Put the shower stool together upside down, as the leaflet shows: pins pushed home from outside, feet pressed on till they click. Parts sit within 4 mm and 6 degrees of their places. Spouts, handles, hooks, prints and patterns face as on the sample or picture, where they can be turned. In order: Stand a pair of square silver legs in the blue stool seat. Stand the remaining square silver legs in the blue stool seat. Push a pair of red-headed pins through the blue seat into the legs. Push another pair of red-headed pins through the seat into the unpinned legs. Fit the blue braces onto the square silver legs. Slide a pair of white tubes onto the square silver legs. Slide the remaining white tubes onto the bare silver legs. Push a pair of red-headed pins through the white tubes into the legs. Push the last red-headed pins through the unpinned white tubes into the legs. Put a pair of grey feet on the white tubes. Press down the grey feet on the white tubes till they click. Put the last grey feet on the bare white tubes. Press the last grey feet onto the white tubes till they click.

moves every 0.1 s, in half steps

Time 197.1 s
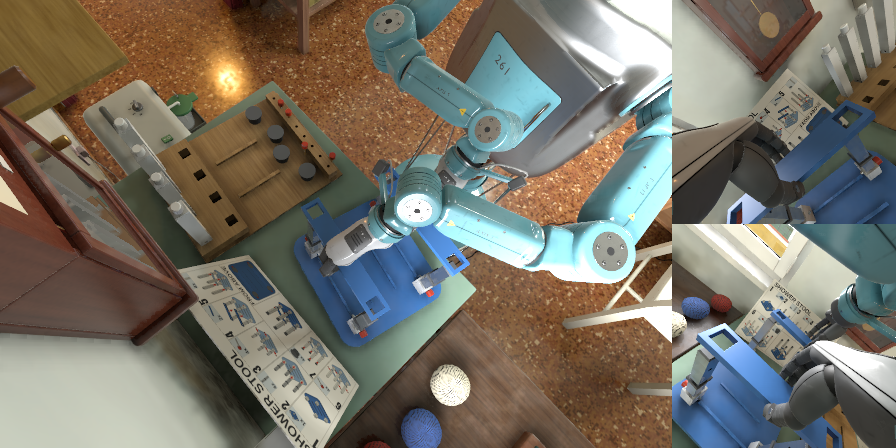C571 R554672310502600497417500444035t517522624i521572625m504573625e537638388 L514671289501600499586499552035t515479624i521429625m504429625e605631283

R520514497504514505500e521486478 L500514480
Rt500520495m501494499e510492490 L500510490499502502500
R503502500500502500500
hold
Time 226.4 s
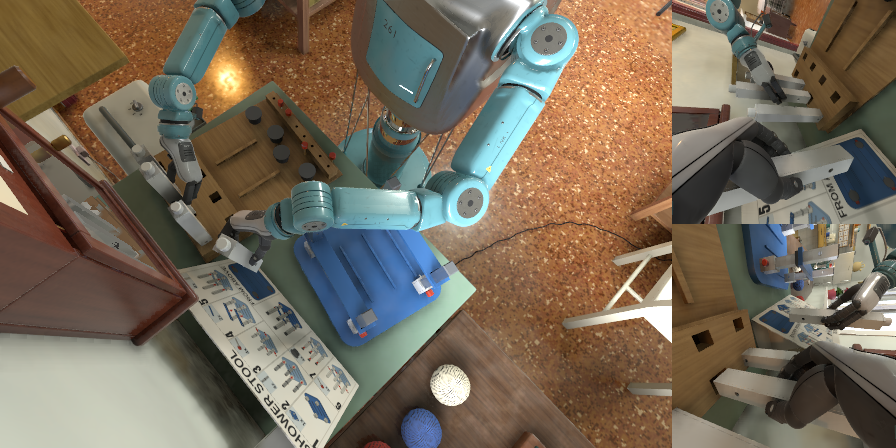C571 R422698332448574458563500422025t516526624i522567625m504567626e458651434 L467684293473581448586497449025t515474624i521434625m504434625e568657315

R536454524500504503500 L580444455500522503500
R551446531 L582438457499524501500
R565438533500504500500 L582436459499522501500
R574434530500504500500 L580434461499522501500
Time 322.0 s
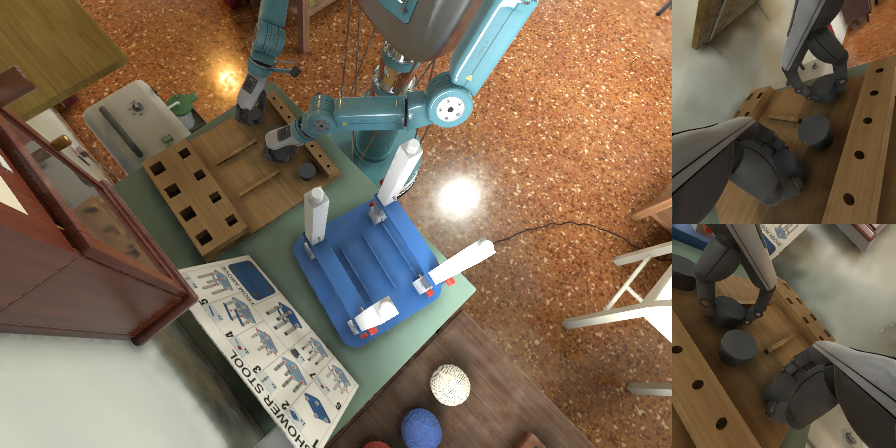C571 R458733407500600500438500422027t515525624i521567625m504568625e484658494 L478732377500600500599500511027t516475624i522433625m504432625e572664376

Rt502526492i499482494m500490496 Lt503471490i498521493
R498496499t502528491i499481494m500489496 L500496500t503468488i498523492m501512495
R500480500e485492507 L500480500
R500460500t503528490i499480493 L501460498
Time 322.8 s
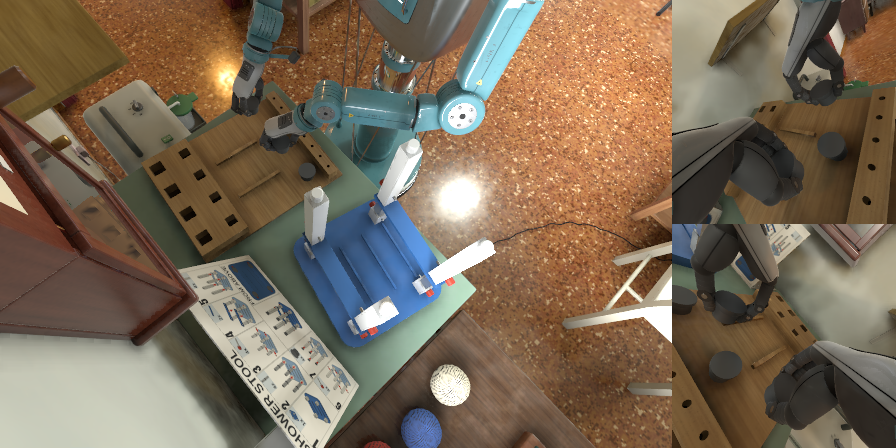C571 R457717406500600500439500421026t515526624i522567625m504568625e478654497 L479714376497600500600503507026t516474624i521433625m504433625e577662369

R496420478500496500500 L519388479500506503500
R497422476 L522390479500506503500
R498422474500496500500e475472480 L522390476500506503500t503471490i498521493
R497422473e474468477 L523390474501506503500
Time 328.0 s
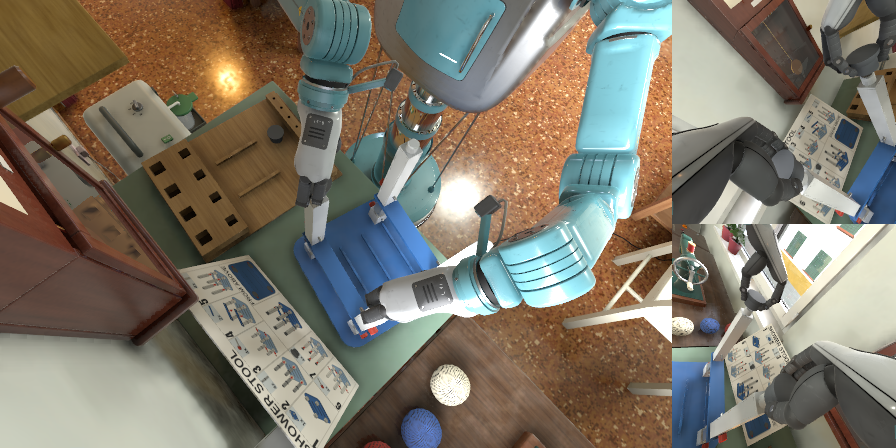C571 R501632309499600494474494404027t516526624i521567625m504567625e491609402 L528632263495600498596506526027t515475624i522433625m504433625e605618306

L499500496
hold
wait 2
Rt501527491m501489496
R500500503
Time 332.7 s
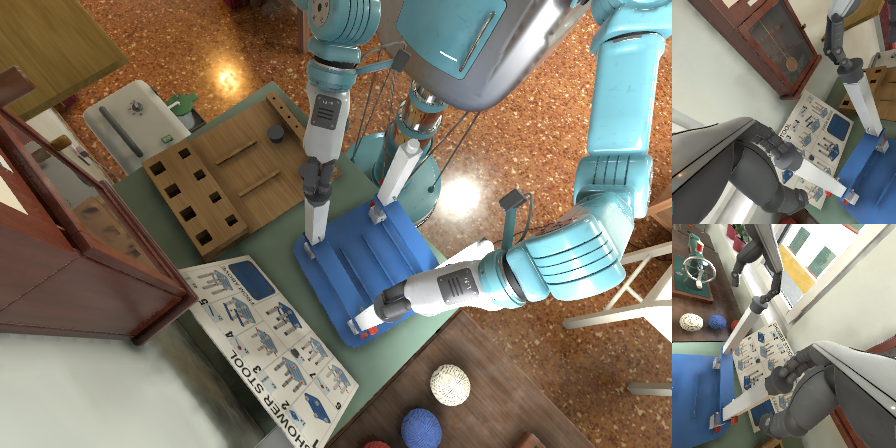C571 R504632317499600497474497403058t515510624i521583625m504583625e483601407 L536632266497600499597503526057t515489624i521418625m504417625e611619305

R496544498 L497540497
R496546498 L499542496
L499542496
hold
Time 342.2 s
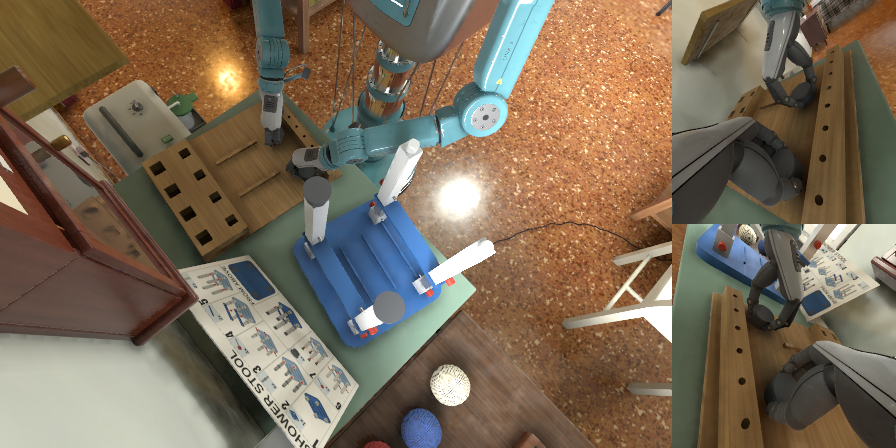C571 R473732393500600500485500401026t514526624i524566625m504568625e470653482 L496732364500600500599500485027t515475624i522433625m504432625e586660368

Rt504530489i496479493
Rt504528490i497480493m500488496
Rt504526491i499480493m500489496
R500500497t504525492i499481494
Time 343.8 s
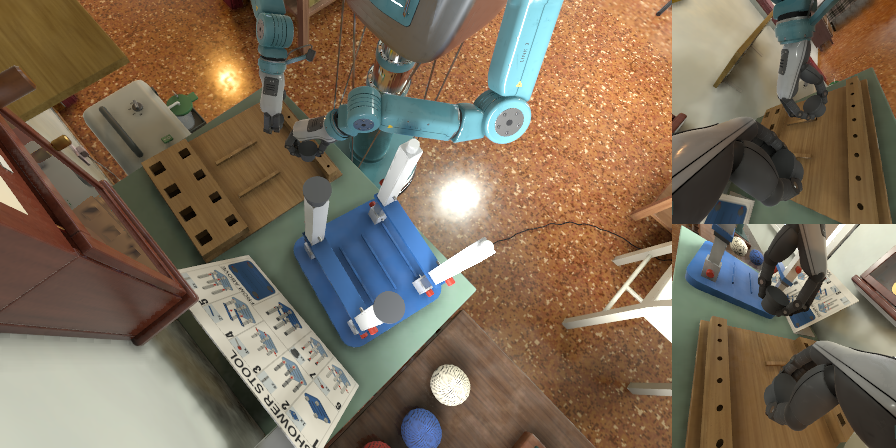C571 R475712391498600499482498402027t515525624i522566625m504567625e464648484 L497699363496600492599503486027t515474624i521433625m504432625e594655360

R512438484 L506394487494500503500i499525491
R512436484499502501500 L506394484497502503500
R510434482e488478481 L507396480499502501500t504468488i498523492m500512496
R512434481499502501500e488476478 L507396474499502501500i500523492m500511496
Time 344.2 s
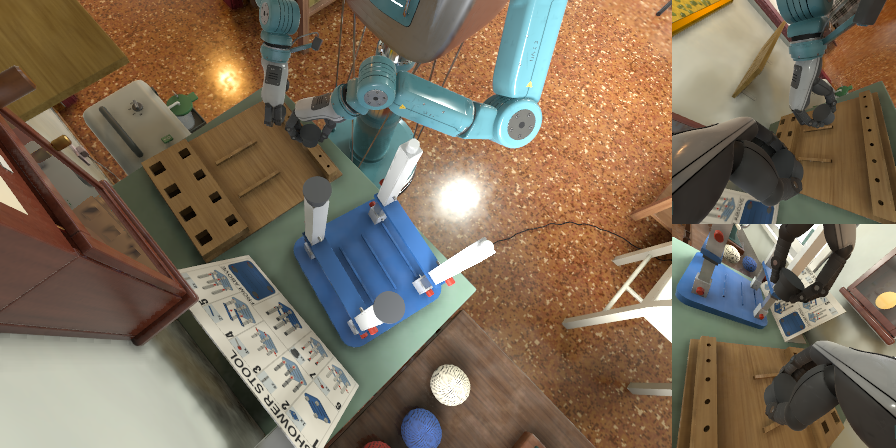C571 R477698387496600498480497402027t515525624i522566625m504567625e462645482 L498676360494599489599504485027t515474624i520432625m504432625e594648353

R513434482499502501500 L506396470500502503500t503475492i500519494m501509497
R512434484 L504400466t502479493i500516495m501508497
R511434485500502500500 L504402463501502501500t502479494
R509440487 L502412459504502501500m500507498
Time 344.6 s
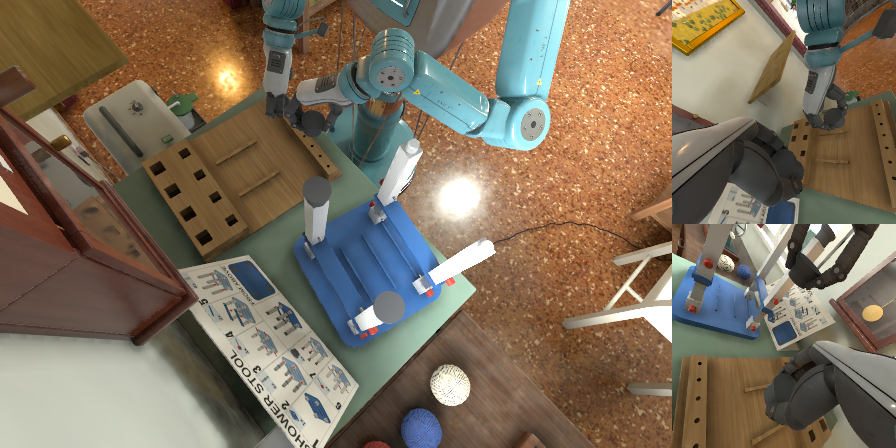C571 R480685384495600497479496402027t515525624i522566625m504567625e460641477 L499655353492599489598506484027t515475624i522433625m504432625e591640346

R507448490500502500500 L501424457504502501500t502477493i498517495m500508497
R504460493 L498444466t502475492
R503474497 L499462477501502501500
R501488499 L499480489
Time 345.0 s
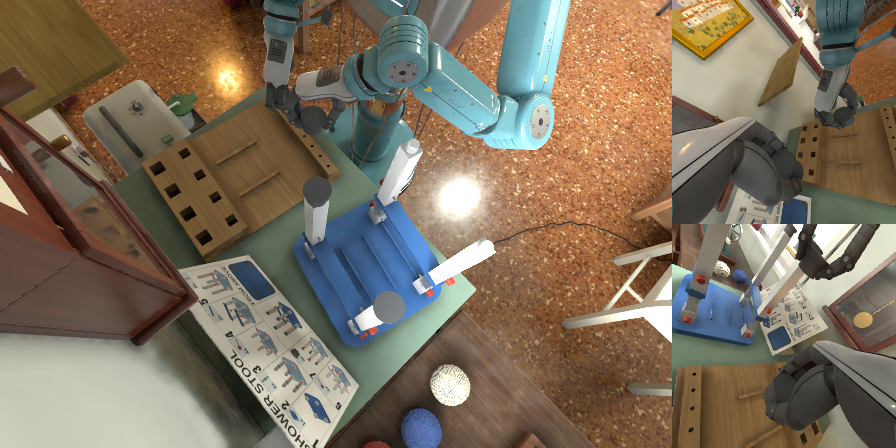C571 R481676382495600497478496402027t515525624i522566625m504567625e459638474 L499643346491599492598507482027t515475624i520432625m504432625e588633342

hold
R500500500
hold
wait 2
B500501501
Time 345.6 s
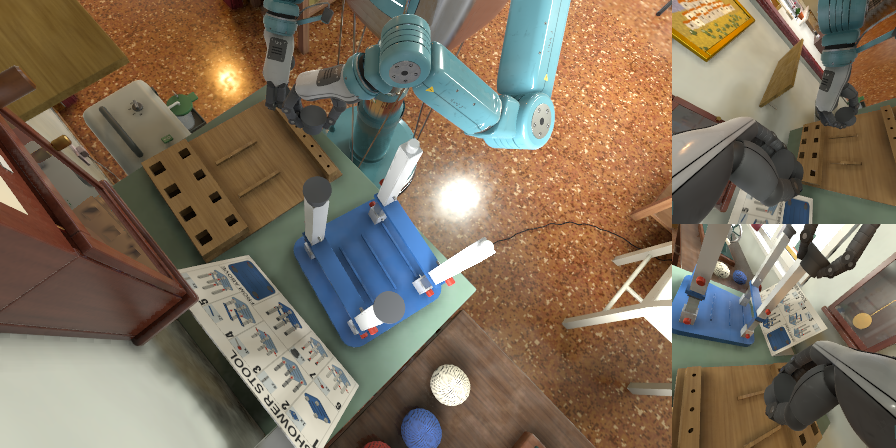C571 R481675382495600497478496402027t515525624i522566625m504567625e459638474 L499642345491599492598508482027t515475624i520432625m504432625e588633342

B502509508
B504523520
B506538532
Ri498480493m500489496 B507549542
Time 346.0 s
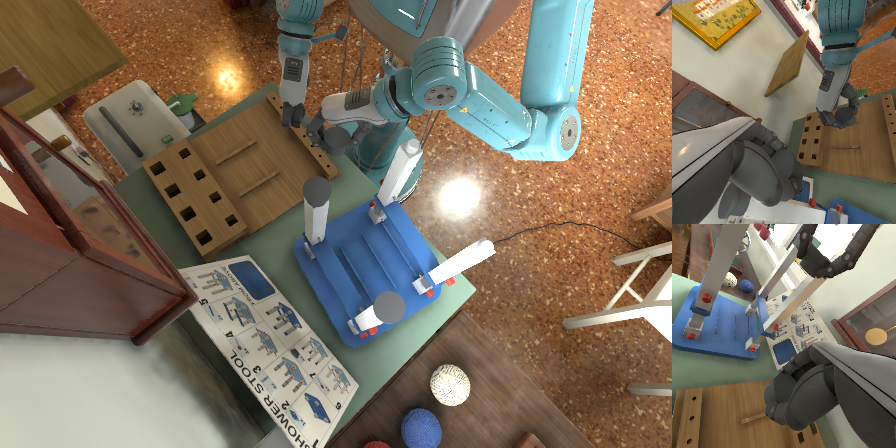C571 R492676367496600497485496401027t515525624i522566625m504567625e463638460 L513642331492599491599507489027t515475624i520432625m504432625e599633336

B508554546
B508552546
B507545540
B505534530
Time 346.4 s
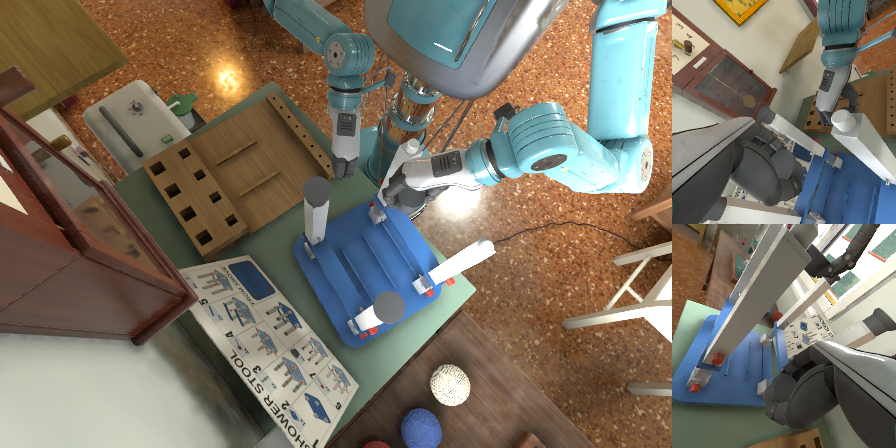C571 R518676339496600497498497400027t515525624i522566625m504567625e476638428 L543642307492599490600508502027t515475624i520432625m504432625e627633323

B503518516
hold
hold
hold
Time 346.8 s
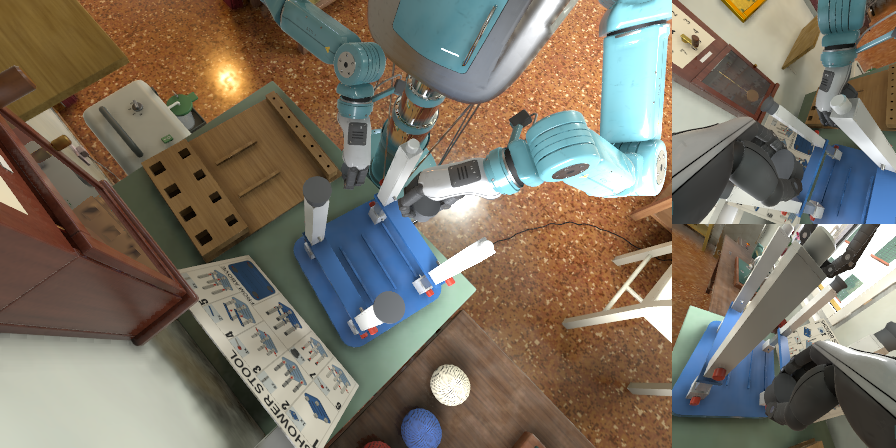C571 R520676337496600496500496400027t515525624i522566625m504567625e479638421 L546642305493599490600508504027t515475624i520432625m504432625e633633321

hold
hold
Lt502475492i500518494m501509497
hold
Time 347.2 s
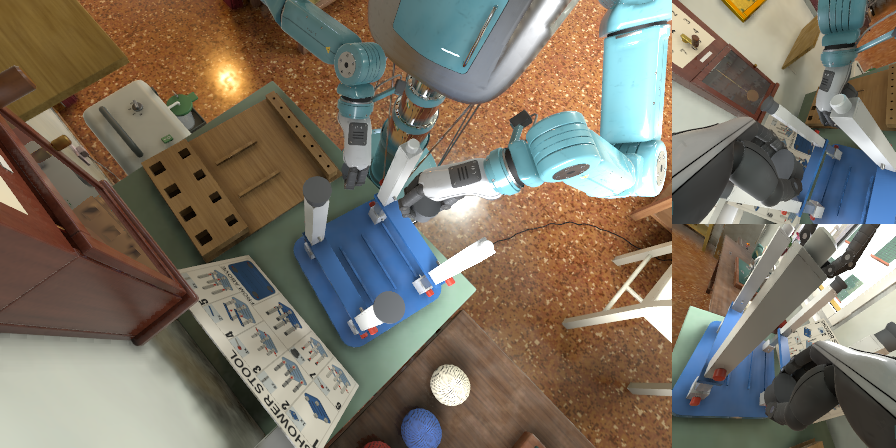C571 R520676337496600496500496400027t515525624i522566625m504567625e479638422 L546642305493599490600508504027t515475624i521433625m504432625e633633321

hold
hold
hold
R503484498 L507494495
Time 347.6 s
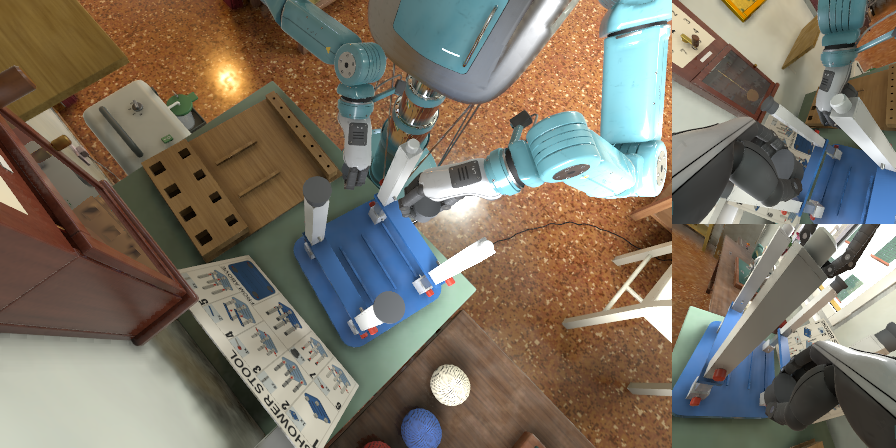C571 R520675337496600497500497400027t515525624i522566625m504567625e479638422 L546642305493599490600508504027t514475624i521433625m504432625e633633321

R507468495 L516488491502500499500
R511446492498502501500 L527482483503502498500
R515430490 L534478478505502497500
R516414488499502498500 L538472478506502498500
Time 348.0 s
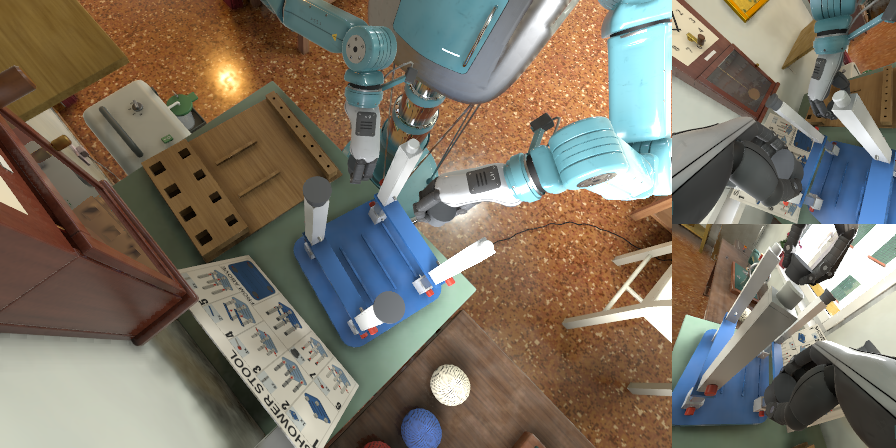C571 R523663335496600496499496400027t515525624i522566625m504567625e479634417 L552638301494600492600506503027t514475624i521433625m504432625e636630320

R516406488 L540472477506502498500
R521404488 L541474476505502497500
R526404489499500498500e512446457 L542476473505502497500
R537410491 L544480469506502498500
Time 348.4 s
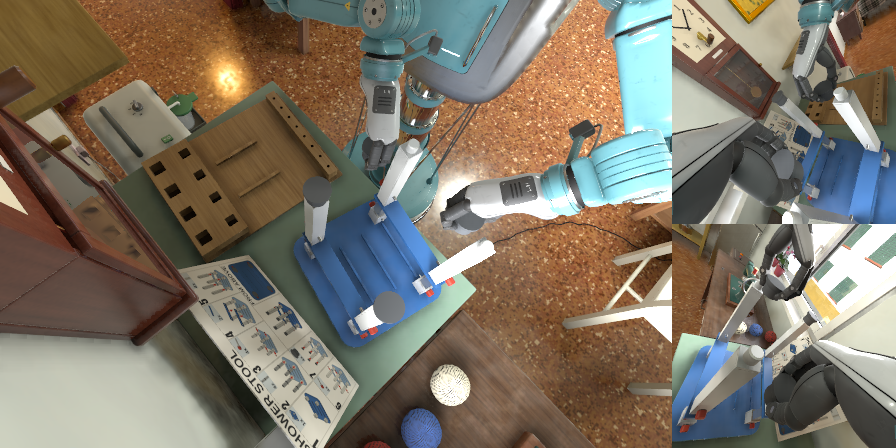C571 R528643333497600495498495400027t515525624i522566625m504567625e481624409 L561632296496600497600504502027t514475624i521433625m504432625e640626319

R547418494500498497500 L546486468506502498500
R559442497502498496500 L540494467506502498500
R563464502500498497500 L531500468506502498500
R552484505500498497500 L521504475504502499500
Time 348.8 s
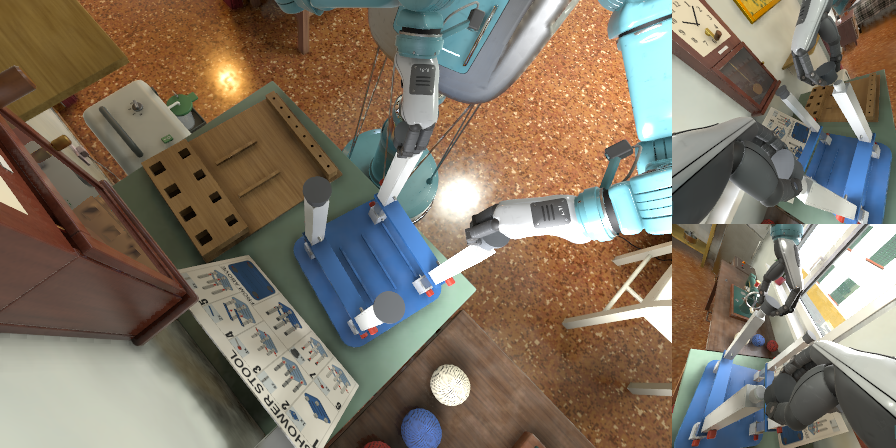C571 R540632332499600495500495400027t515525624i522566625m504567625e488617401 L569631289497600501600503500027t514475624i521433625m504432625e644623318

R537496503 L514504485
R518500502i498480493m501488495 L507504493
hold
R500500500
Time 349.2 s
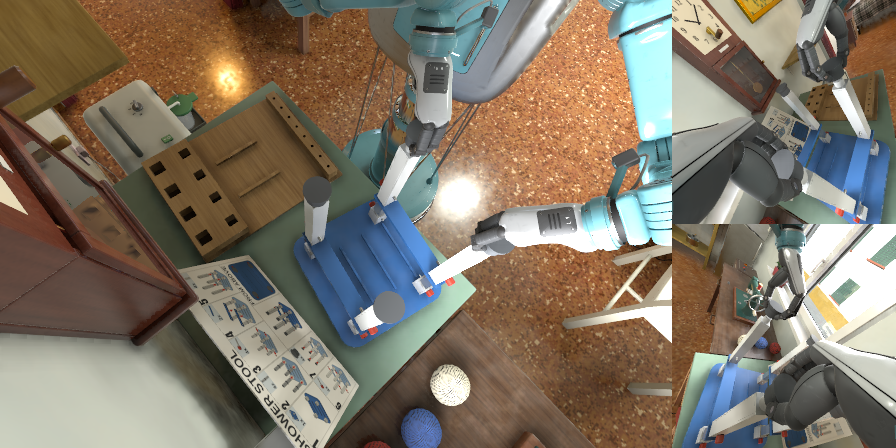C571 R543632333500600496500496400027t515525624i521567625m504567625e491617399 L570632288497600501600503500027t514475624i521433625m504432625e644623319

hold
Rt503529490
R500504500i499479493 L498504501
R498512501499500498500 L498510501502500499500
R498518501 L498516501
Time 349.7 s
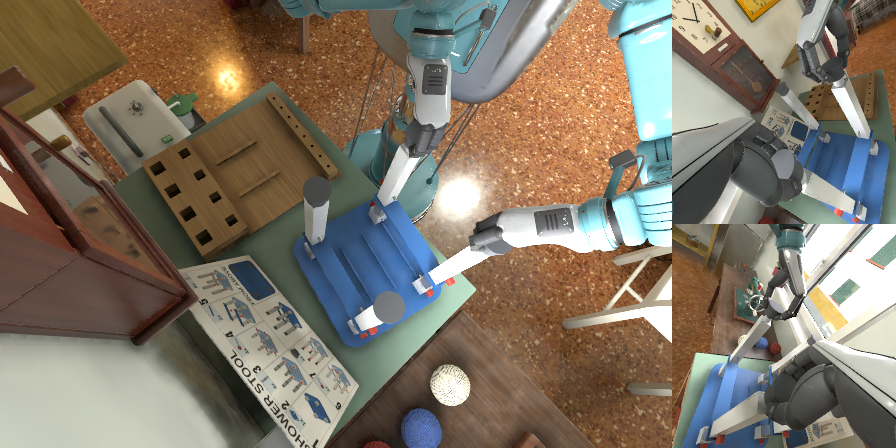C571 R543634333501600495500495400027t515525624i521566625m504567625e490618399 L570633288497600502600503500027t514475624i521433625m504432625e644623319

R500520500 L498518501
R502520499 L500520500
R501518502 L500520500
R501514502 L500514500t504475492
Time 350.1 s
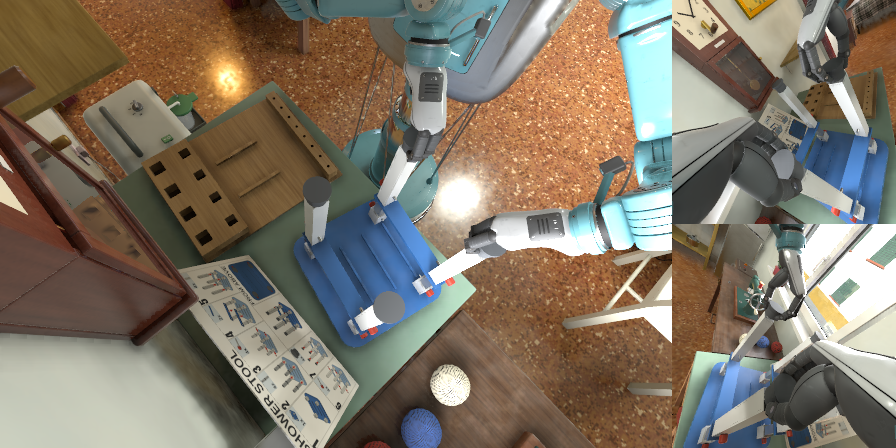C571 R544638333501600495500495400027t515525624i521566625m504567625e490620400 L570637288497600502600503500027t514475624i521433625m504432625e645625320

R500506500t502528491i499480493
hold
hold
R500502500 L500502500
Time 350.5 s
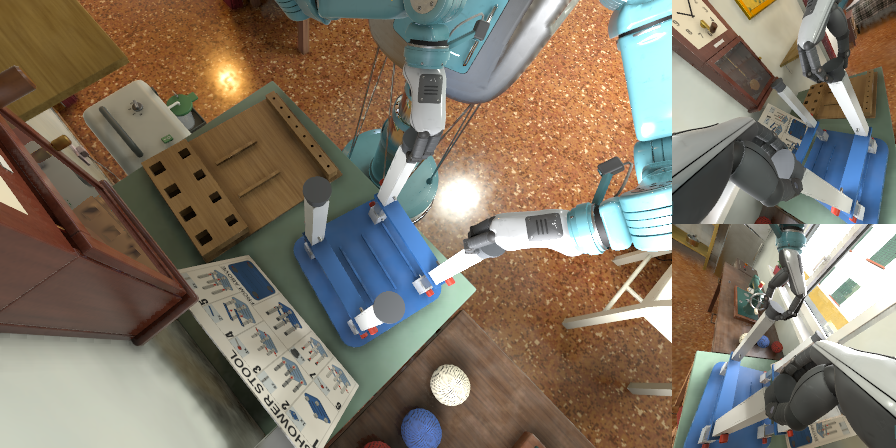C571 R544638333501600495500495400027t515525624i521566625m504567625e490621401 L570638288497600502600503500027t515475624i521433625m504432625e645625320

R500504500t502522494i499485495m501491497 L498504501t502481495i499514496m500507498
Rt501507499i500495499m500497499 Lt501493499i499505499m500502499
Rt500499500i500501500m500501500 Lt500501500i500499500m500499500
Rt500499500i500501500 Lt500501500i500499500
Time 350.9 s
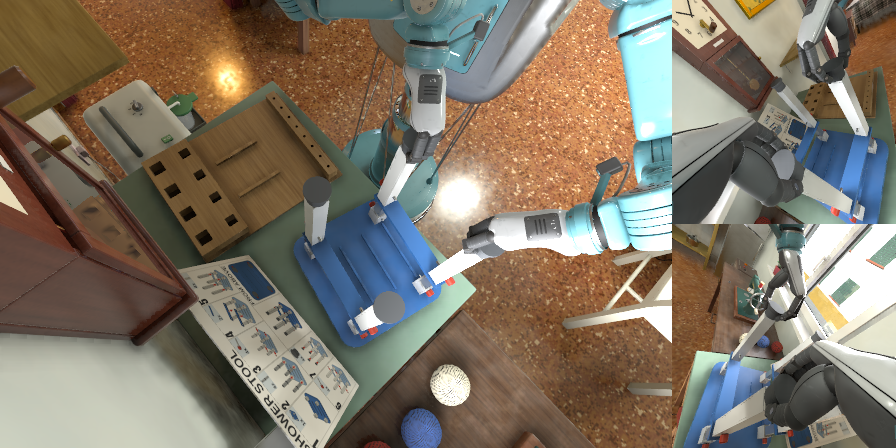C571 R544638333501600495500495400030t515523624i521568625m504568625e490621401 L570638288497600502600503500031t515477624i521431625m504431625e645626320

Rt500499500i500502500m500502500 Lt500501500i500498500m500498500
Rt500498500i500502500m500502500 Lt500502500i500498500m500498500
Rt500495500i500507500m500506500 Lt500505500i500494500m500494500
Rt500489500i500512500m500511500 Lt500511500i500489500m500489500
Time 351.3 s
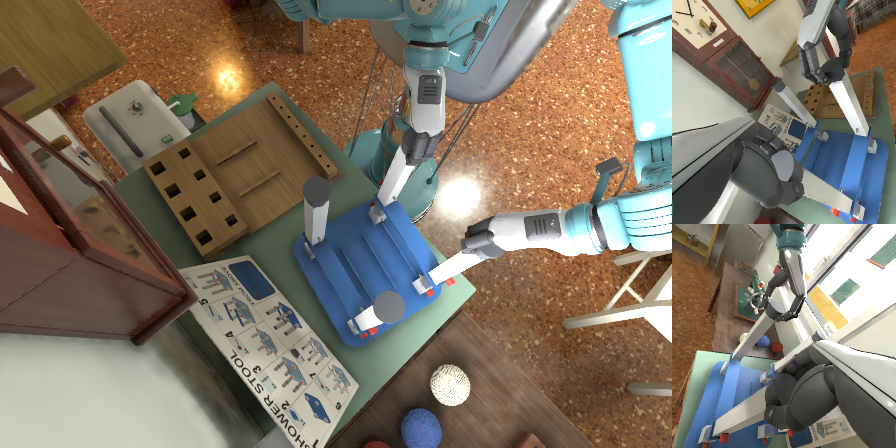C571 R544639333501600495500495400038t514520624i521573626m504573625e490621401 L570638288497600502600503500038t515480624i521427625m504426625e645626320

Rt501490500i500512500m500512500 Lt500510500i500489500m500489500
hold
hold
hold
R500498500 L500498500
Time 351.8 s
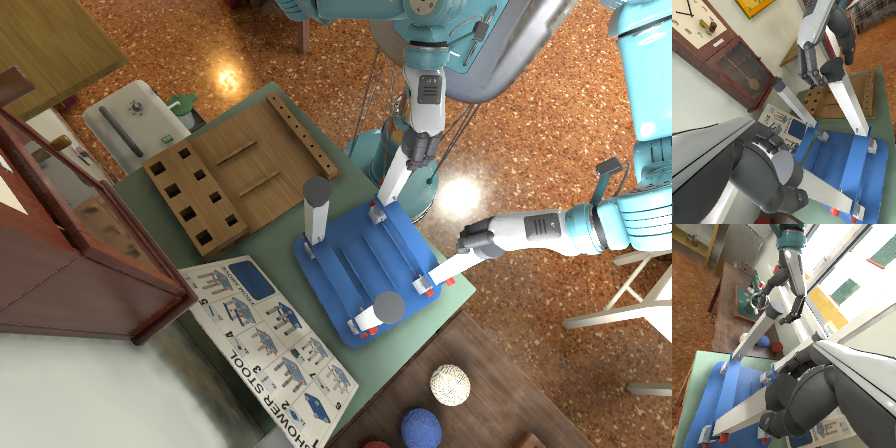C571 R544639333501600495500495400057t515511624i521583625m504583625e490621401 L570638288497600502600503500056t515489624i521418625m504417625e645626320

R500484500503500500500 L500484500499500498500
R500468500506500501500 L502470499498500497500
R499458506507500500500e495454486 L507458500498500497500
R498460514506500501500e484444492 L514456500498500497500
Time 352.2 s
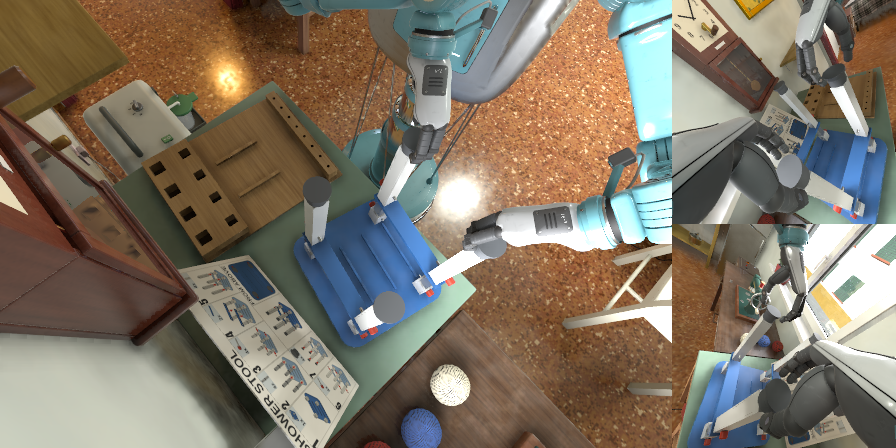C571 R544632334501600499500499400057t515511624i521583625m504583625e490616399 L571632288499600501600501500056t515489624i521418625m504417625e644623318

R498470528504500502500e477452502 L527468500
R499488540e475470510 L537486501499500498500
R501504536e478490513 L537506501
R501516526e484504512 L527516500
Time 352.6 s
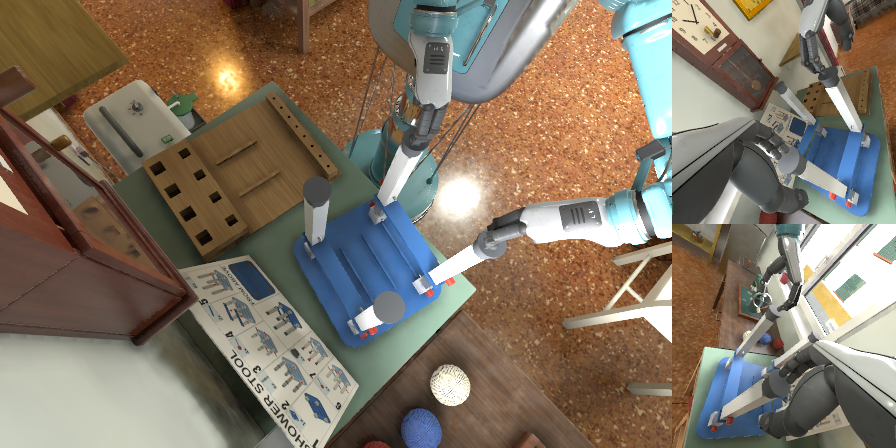C571 R543630341500600500500500400057t515511624i521583625m504583625e485609400 L578630288500600500600500500056t515489624i521418625m504417625e649621319

R501522512 L513522501
R500522503 L504522499
R498526501 L502522499
R498534501 L499530498
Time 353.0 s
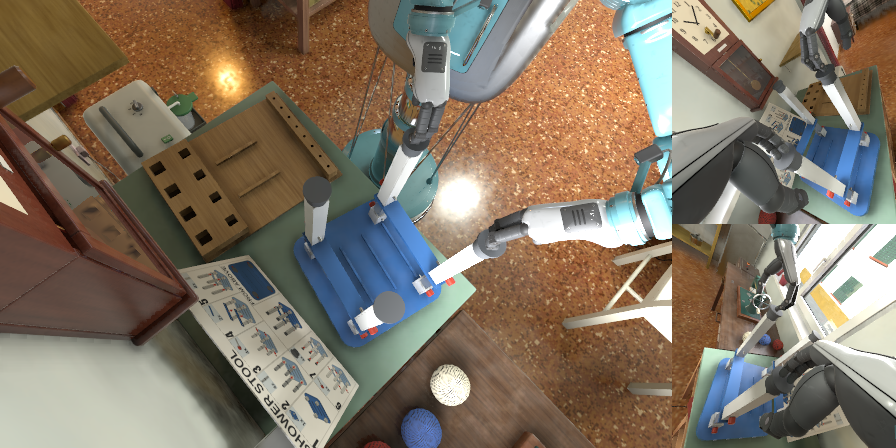C571 R544632342500600497500497400057t515511624i521583625m504583625e484611402 L579632289498600499600502500056t515489624i521418625m504417625e652622321

R499540498 L498536497
R498544497m501499501 L499542496m500500501
R498544497 Li500498501m500499501
R496544498
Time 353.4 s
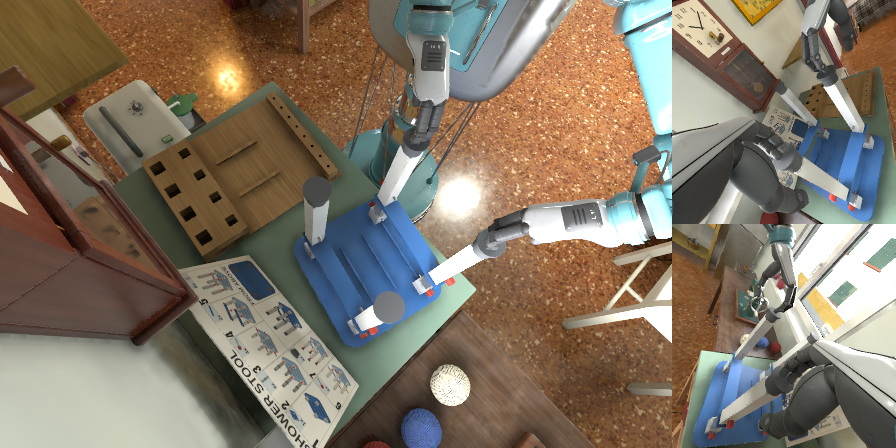C571 R544632342500600493500493400057t515511624i521583625m504583624e483612402 L578632289495600499600505501056t515489624i521418625m504418624e653623322

Rm501499502
Ri500500501 Lm501499502
hold
R498534497 L499532496i499498501m501499502
R498520497m501499502 L499518496i499497501
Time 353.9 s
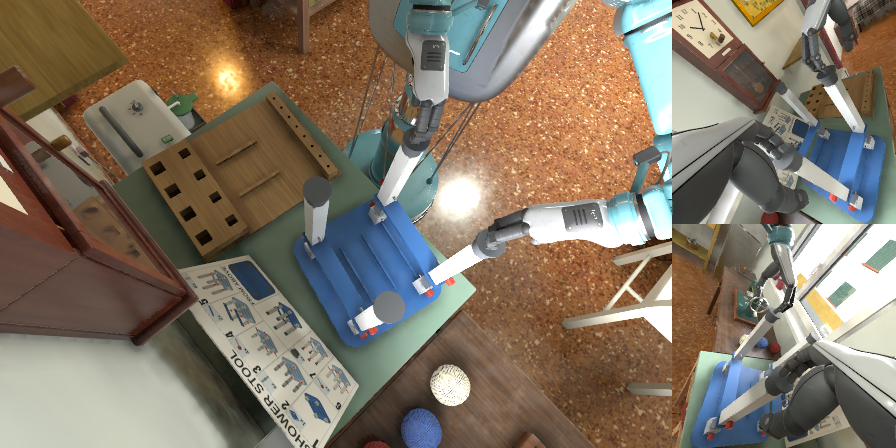C571 R544632342500600493500493400057t515511624i521583625m504583624e483612402 L578632289495600499600505500056t515489624i521418625m504417625e653623322

R498498497m501499503 L499496496
R499472498e502454489 L500470497
R506450513e499434491 L515448504i500500501m500499501
R520440542m500500499e492416499 L545438515i501501499m499500499
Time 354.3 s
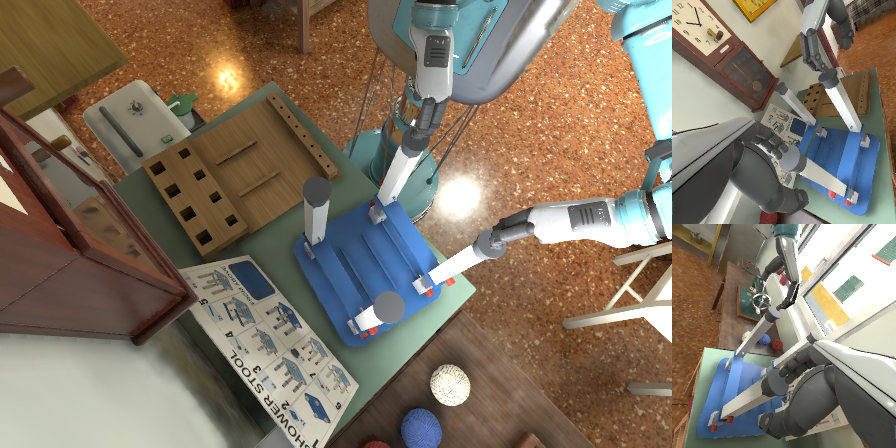C571 R544627342500600499500499400057t515511624i521583626m505583627e483604401 L579627288499600500600501500058t515489624i520415626m505416626e651619319

R531450564e489410505 L568448523i501502499m499501499
R533464567m499500498e490414510 L573464524
R529476558e496436508 L561476520
R521482544e499456506 L543484516
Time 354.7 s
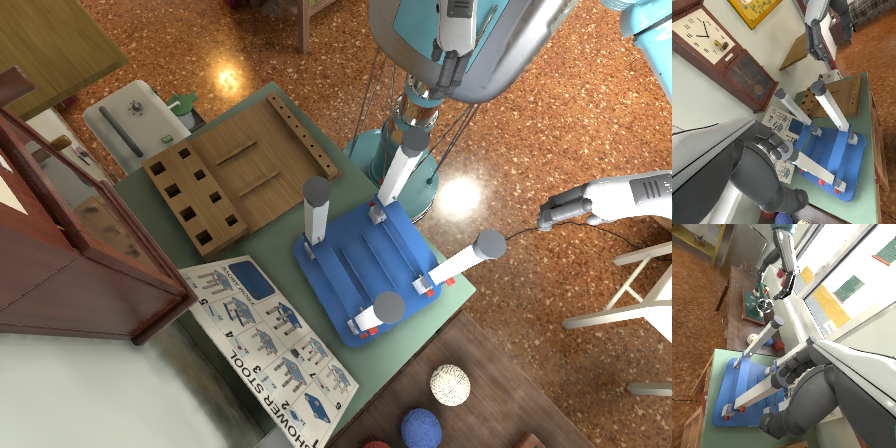C571 R550618355500600499500499400057t515511624i521583626m504582625e482588402 L593618293500600500600500500057t515489624i521417625m504417626e661614323

R511490526e501472502 L526490509
R504496509e500486503
L502500499
hold
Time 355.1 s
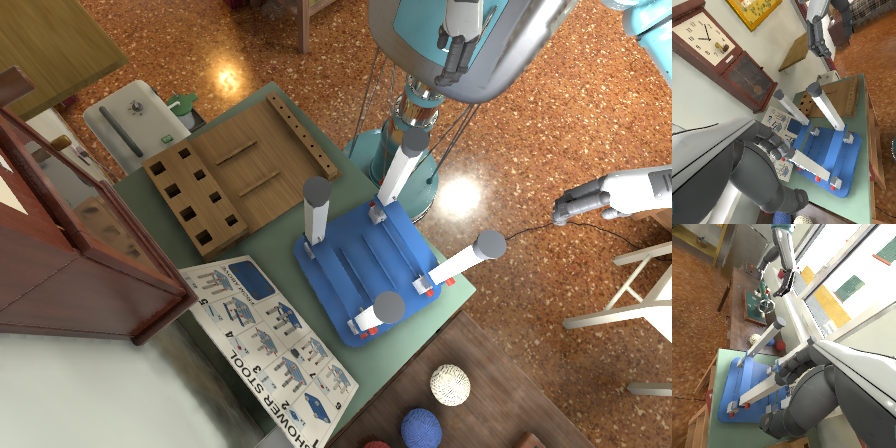C571 R552617359500600500500500400057t515511624i521583626m504582625e482584403 L597616294500600500600500500057t515489624i521417625m504417626e664613324

hold
hold
hold
hold
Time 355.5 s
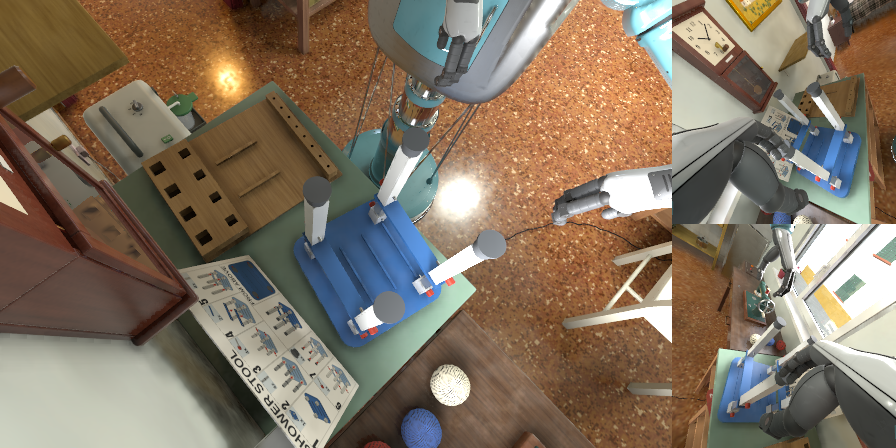C571 R552617359500600500500500400057t515511624i521583626m504582625e482584403 L597616294500600500600500500057t515489624i521417625m504417626e664613325

hold
hold
hold
hold
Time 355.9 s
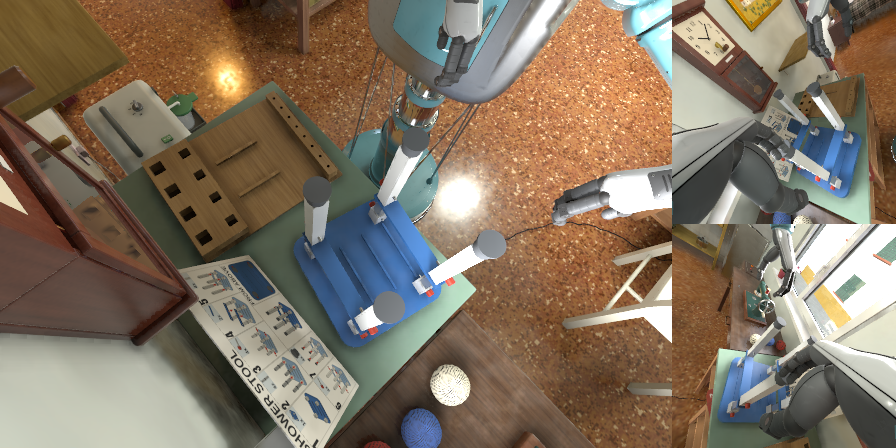C571 R552617359500600500500500400057t515511624i521583626m504582625e482584403 L597616294500600500600500500057t515489624i521417625m504417626e664613324

done
